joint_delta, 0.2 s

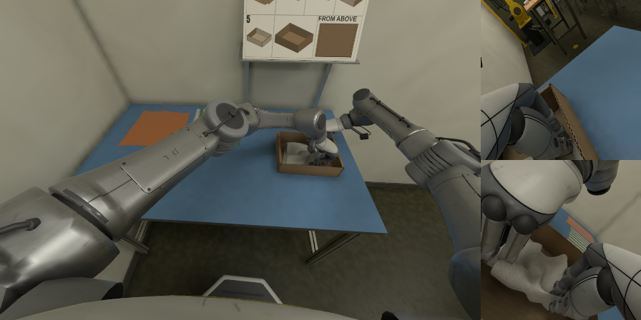R joints 58 43 -48 49 119 -75 -88, 733 -271 838, 5 24 -97, -1 97 24, 0, tips 17 42 136, 25 56 136, 6 55 137, -11 52 131. L joints 87 -4 -107 33 -39 42 122, 612 -275 835, 4 9 -100, 0 100 9, 0, tips 17 -42 136, 18 -56 136, 7 -48 68, -11 -47 60. Torso joints 720. Base. Head 5 50. Camera 134 4 1414, 64 6 -77, 9 -100 0

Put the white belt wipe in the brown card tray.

R501504483519476515516501t503527489i497485494m500490495r500500500 L482502514501504481478500t503471489i505527488m500500500r500500500 B500500500
